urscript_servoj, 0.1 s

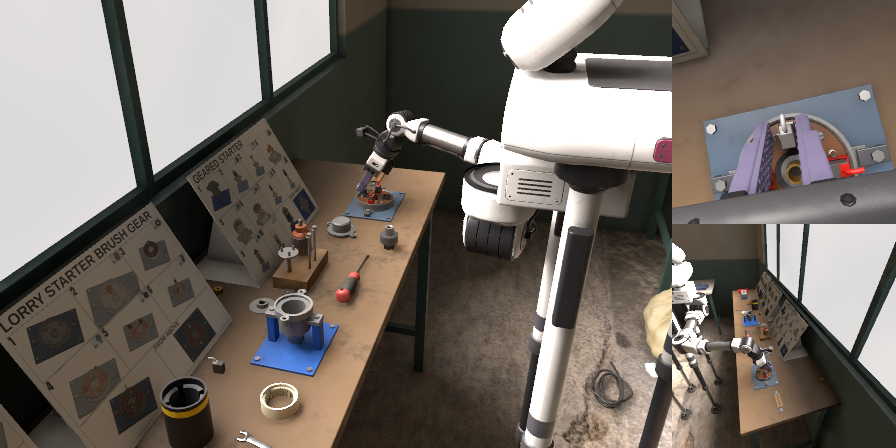R joints 101 85 -82 82 -87 70 -20, 643 -512 59, 49 -1 -87, -1 -100 0, 21. Torso joints 560. Base. Camera 200 1054 793, 28 -84 -47, -95 -31 -3
servoj([1.7563, 1.4763, -1.4273, 1.4324, -1.5174, 1.2150, -0.3512])
rq_move(207)
set_torso([0.560])
set_base([0.000, 0.000, 0.0000])

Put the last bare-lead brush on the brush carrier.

servoj([1.7650, 1.5047, -1.4039, 1.4392, -1.4928, 1.2431, -0.3461])
